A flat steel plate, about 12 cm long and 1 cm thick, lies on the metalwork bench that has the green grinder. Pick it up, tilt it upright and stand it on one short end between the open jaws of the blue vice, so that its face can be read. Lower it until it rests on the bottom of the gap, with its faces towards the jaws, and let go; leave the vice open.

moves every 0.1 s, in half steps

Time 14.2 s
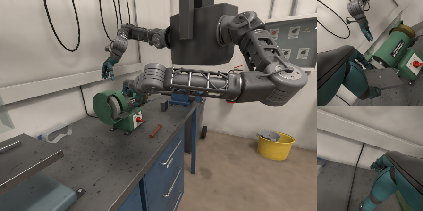C520 R419537491485598485428500570096t515488623i521606624m504606625r487607622e445465567 L469549404458585533539549422031t519484625i518420626m506455563r490457556e584527357

L522496536489532518500
L522498536487532519500
L521498535487532519500
L522498536487532519500
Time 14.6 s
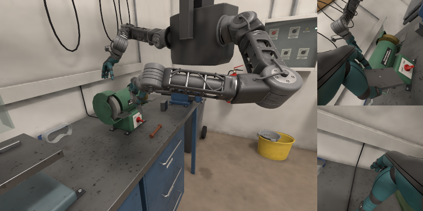C520 R419537491485598485428500570096t515488623i521606624m504606625r487607622e445465567 L473549412454582535513545412031t520484625i518420626m506455563r490457556e583529359

L522498536487532519500
L520498537488532521500
L519498535488532521500
L521498535488530521500e488498500
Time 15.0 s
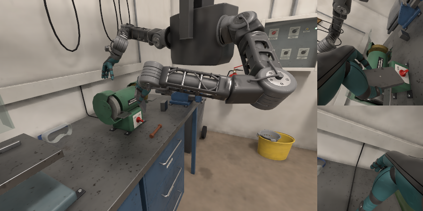C520 R419537491485598485428500570096t515488623i521606624m504606625r487607622e445465567 L477549419451578538486536408031t521484625i518420626m506455563r490457556e580531360

L521498533486530521500
L518498531486530521500
L516496529486530521500t500457484
L516498527486528523500
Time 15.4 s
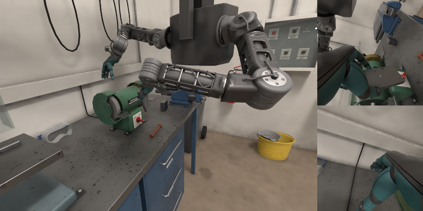C520 R419537491485598485428500570096t515488623i521606624m504606625r487607622e445465567 L481549426447574541461522411031t521484625i518420626m506455563r490457556e578531360

L515498525486528523500
L515498524486528521500
L512496518487524519500
L509498513489518516500
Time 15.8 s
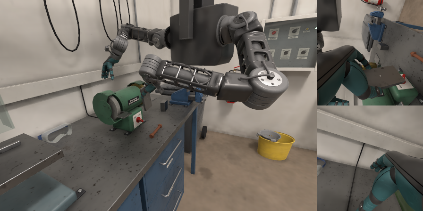C520 R419537491485598485428500570096t515488623i521606624m504606625r487607622e445465567 L483549431444570544443507418031t521484625i518420626m506455563r490457556e576531361

L505498507493514514500
L503498505494510509500
hold
hold
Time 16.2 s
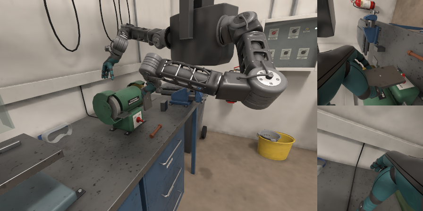C520 R419537491485598485428500570096t515488623i521606624m504606625r487607622e445465567 L484549432443569545439501421031t521484625i518420626m506455563r490457556e575531361

L500496500500500500500t499457484
hold
hold
hold
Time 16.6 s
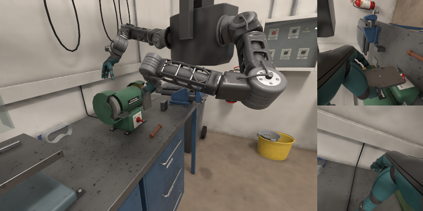C520 R419537491485598485428500570096t515488623i521606624m504606625r487607622e445465567 L484549432443569545439500421031t519483624i518419626m506455563r490457556e575530361

B498499500
B494497501
B487495503
B480493504
